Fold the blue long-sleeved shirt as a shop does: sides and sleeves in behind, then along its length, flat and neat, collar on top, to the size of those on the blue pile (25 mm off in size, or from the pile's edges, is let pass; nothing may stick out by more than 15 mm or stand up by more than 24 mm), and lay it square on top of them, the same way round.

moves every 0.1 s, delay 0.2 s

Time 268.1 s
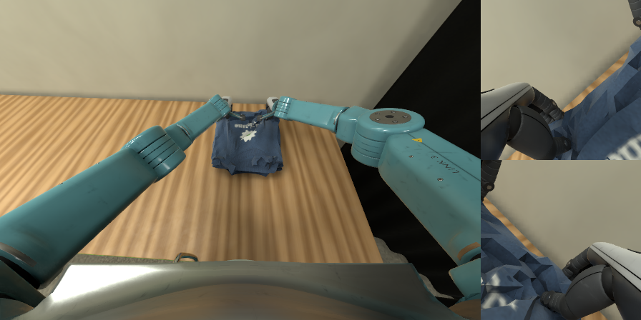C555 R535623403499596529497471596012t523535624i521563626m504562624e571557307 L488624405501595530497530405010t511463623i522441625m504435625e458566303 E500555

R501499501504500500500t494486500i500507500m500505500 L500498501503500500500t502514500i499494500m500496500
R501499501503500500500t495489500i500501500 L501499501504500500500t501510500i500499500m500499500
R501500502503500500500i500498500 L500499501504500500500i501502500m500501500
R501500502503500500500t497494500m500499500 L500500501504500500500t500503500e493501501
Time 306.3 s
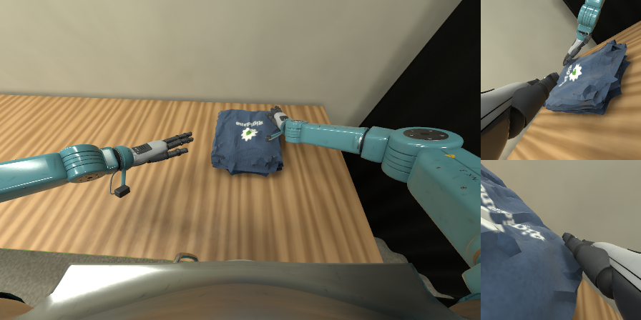C555 R542631389499595533496467594029t555604575i527641600m504653602e588563301 L445612329520595522437530428030t556396574i527357597m504345600e370547257 E500555

R497498483e509497497
R496499477500501500500
R495499473500501500500
R495500472499501500500
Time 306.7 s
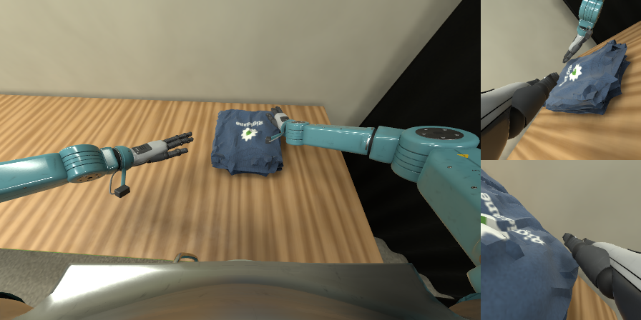C555 R541628382499594533497467594030t555604575i527643597m504653602e594561299 L445612329520595522437530428030t556396574i527357597m504345600e370547257 E500555

R495500474499501500500
R497500479500501500500
R498502485500501500500e504500498
R499506492
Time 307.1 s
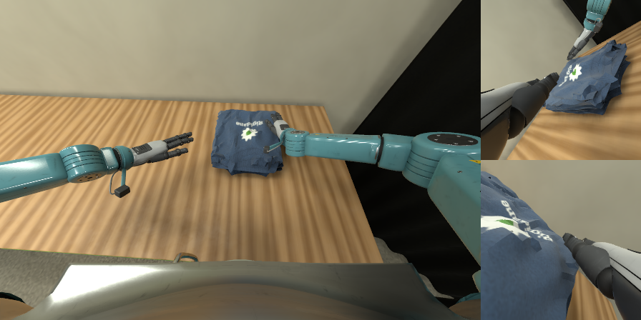C555 R540628372500595533498467595030t555604575i527643597m504653602e597562297 L445612329520595522437530428030t556396574i527357597m504345600e370547257 E500555

R499512496
R499519496
R500522497
R500522498
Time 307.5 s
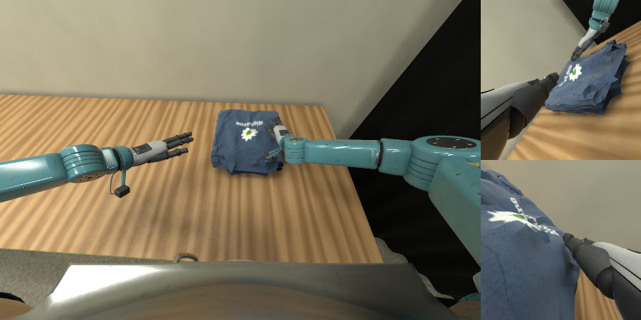C555 R539632368500595533499467595030t555604575i527643597m504653602e598563296 L445612329520595522437530428030t556396574i527357597m504345600e370547257 E500555

R500518500
R500512500
R500507499t501500499i500500501
Rm500498502
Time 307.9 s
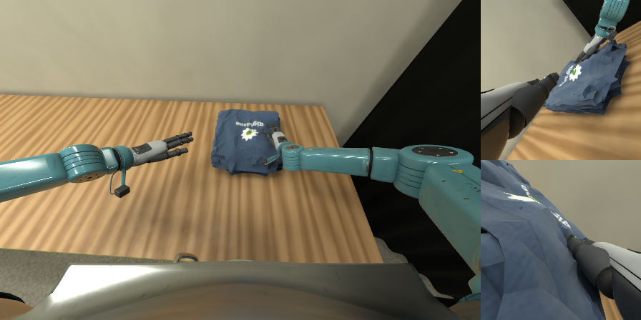C555 R539639368500594533499467594031t555604575i526644595m504655601e596569295 L445612329520595522437530428030t556396574i527357597m504345600e370547257 E500555

R501504500t501500500i500498503m500497503
Ri501497504
Rm500497504
Ri501497504m500497504
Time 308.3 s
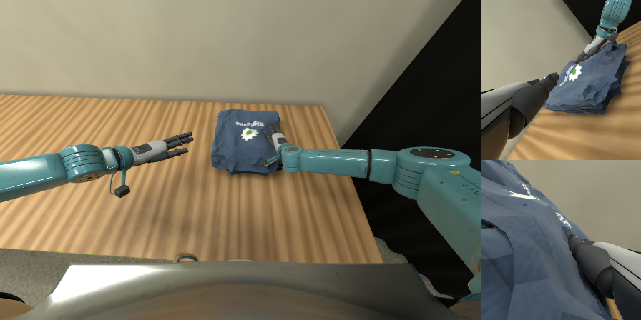C555 R539640368500594534499466594031t556604574i526645595m504655600e595570294 L445612330520595522437530428030t556396574i527357597m504345600e370547257 E500555

Ri500496504m500496505
Ri500497503
Ri500497503
Rt500499501
Ri500496504m500496504
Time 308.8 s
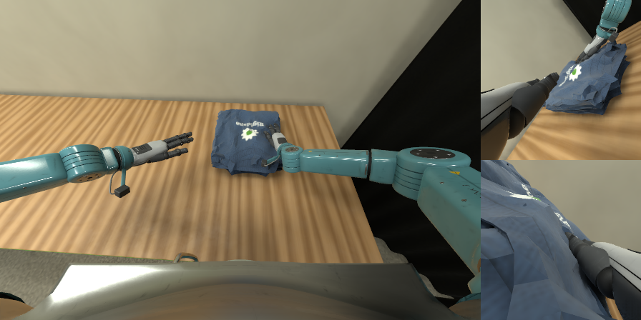C555 R539640368500594535499465594030t556604574i527644596m505654601e595570294 L445612330520595522437530428030t556396574i527357597m504345600e370547257 E500555

R500500499
R500495499m499496504
R501488499e504488504
R501481499i501498503e506485505
R500479499m500499502e506486503
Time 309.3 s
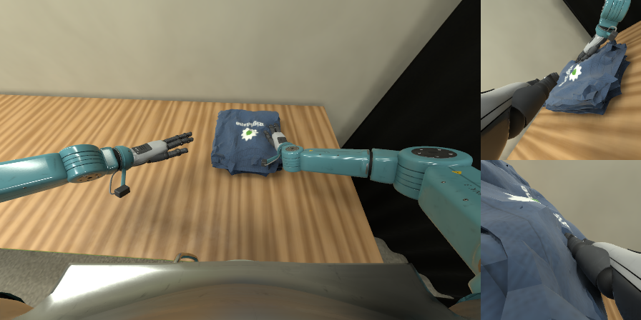C555 R539639368500594534499466594029t555604574i526642597m504653603e596569294 L445612329520595522437530428030t556396574i527357597m504345600e370547257 E500555

R500481498t500501500i500501499m500502499
R499486496i500502497m501502497
R498493492
R497496486i500502498
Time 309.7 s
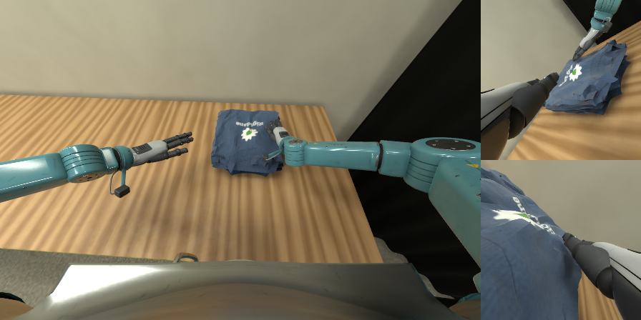C555 R539631367500594533499467594028t556603575i527641600m504652604e598564295 L445612329520595522437530428030t556396574i527357597m504345600e370547257 E500555

R494498480500499500500m500499500
R492499474m500499500
R492500472500499500500m500504495e504502496
R493500473500499500500e504501497
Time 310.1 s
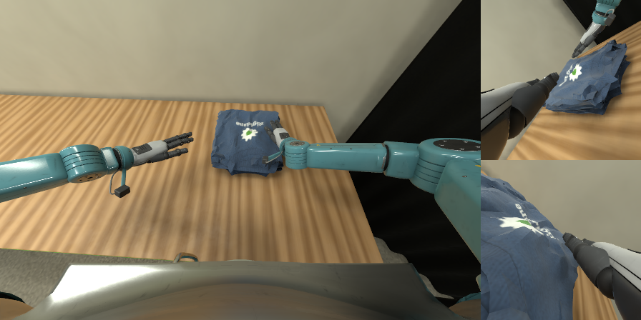C555 R537628360500594533498467594027t555604575i527644596m505648608e601564293 L445612329520595522437530428030t556396574i527357597m504345600e370547257 E500555

R493500475499498500500
R495501481
R497502488
R499509493
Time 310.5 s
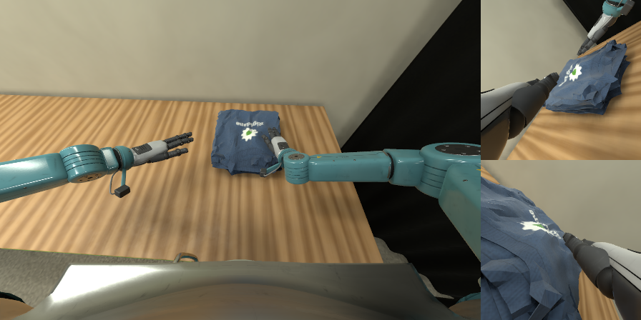C555 R534628350499595533497467594028t555604575i527644597m505650607e602565292 L445612329520595522437530428030t556396574i527357597m504345600e370547257 E500555

R499516496
R500521497
R500523498e494510498
R500520499e494508499
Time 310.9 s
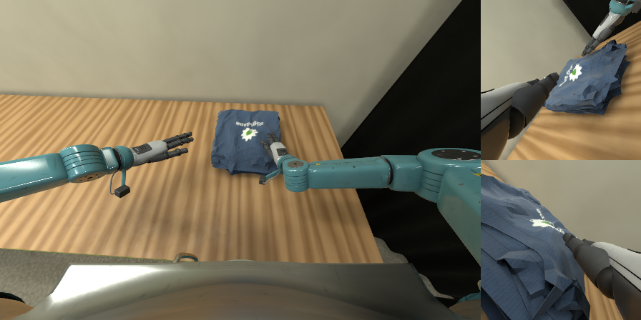C555 R534632346499595532496468595028t555604575i527644597m505650606e602568291 L445612329520595522437530428030t556396574i527357597m504345600e370547257 E500555

R500515499m500499500e496507499
R500509499m500503495e498504499
Rm500500499
Ri499499501m500503494
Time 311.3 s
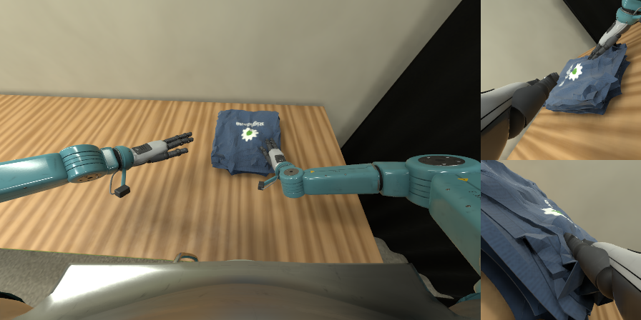C555 R534639346499595533496467594028t555604574i527644596m505651606e600571290 L445612330520595522437530428030t556396574i527357597m504345600e370547257 E500555

Ri499498502m500501498
Rm499502495
hold
hold
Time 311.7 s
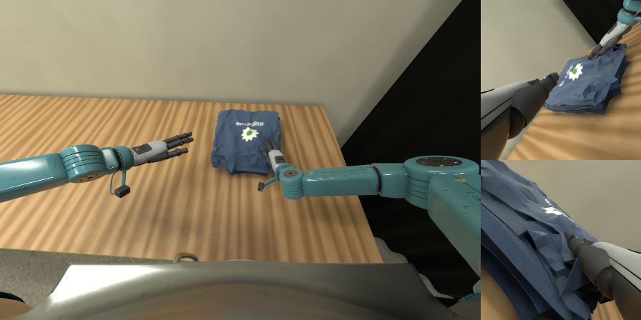C555 R534640346499594533496467594030t555604574i527644596m505654601e600572290 L445612330520595522437530428030t556396574i527357597m504345600e370547257 E500555

Ri500498503m500498502
Rt501499501m500498504
R501500500i500497503m501498504
R501495500m501498503
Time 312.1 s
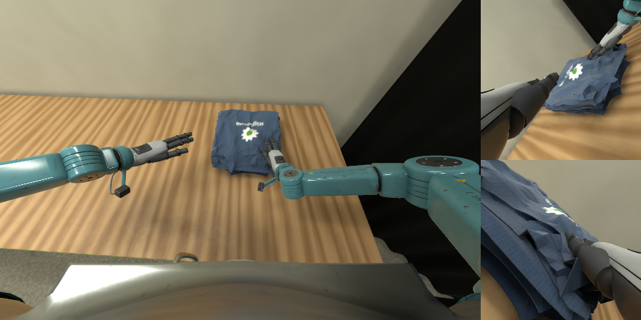C555 R533640346499594533496467594030t555604574i527644596m504655599e600572290 L445612330520595522437530428030t556396574i527357597m504345600e370547257 E500555

R501488499m500499502
R500480499
R499475499499500500500m500501500
R500476498i500501499e506486504
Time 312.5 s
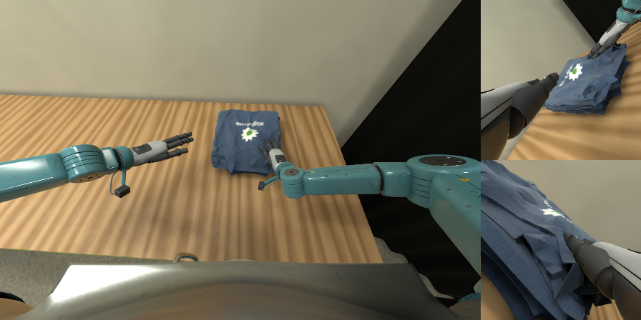C555 R534638345499595532496468595029t556604575i527642598m504653602e601571290 L445612329520595522437530428030t556396574i527357597m504345600e370547257 E500555

R500479496498499499500t500501499
R500481495497498499500i500502499
R500482492496498500500
R501483488495497500500t501500500
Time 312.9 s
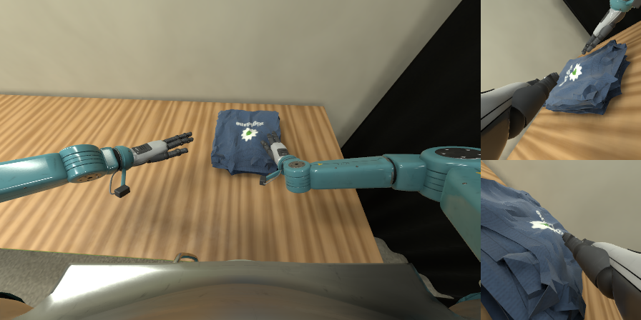C555 R534628344499595531496469595030t556603575i527642598m504654602e603565292 L445612329520595522437530428030t556396574i527357597m504345600e370547257 E500555

R501484484495496499500t500499500i500501499
R502486481496497499500t501499500i500501498
R502487478496497500500t498501500e510490496
R503489475495497500500e509490496
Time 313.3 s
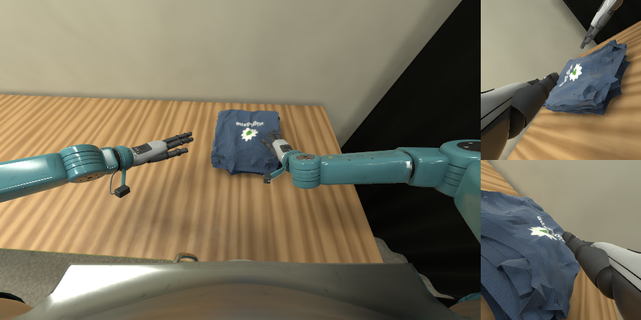C555 R534621339498597525491475596031t558603574i527644597m504654602e607560291 L445612329520595522437530428030t556396574i527357597m504345600e370547257 E500555

R502491475495497499500t499501500i500501498e508493496
R501495480497498499500i500501498e506496497
R501497487498499500500
R501499494t501499500
